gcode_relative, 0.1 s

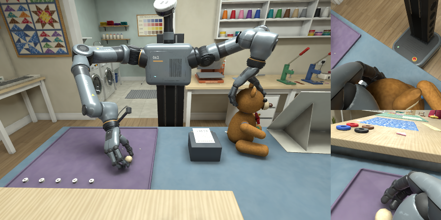R 620 -112 27, 2 50 -87, 100 -4 0, 49, tips 17 14 124, 27 79 125, 6 80 124, -13 40 66. L 413 378 224, 4 43 -90, 18 89 43, 96, tips 17 13 122, 29 -103 123, 6 -107 124, -17 -98 121. Base. Camera 1102 101 469, -90 -11 -42, -11 99 -2

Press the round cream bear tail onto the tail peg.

T1 G91 G1 X0.0 Y0.0 Z0.0 A0.0 B0.0 C0.0 S38.2
T2 G91 G1 X0.0 Y0.0 Z0.0 A0.0 B0.0 C0.0 S86.8
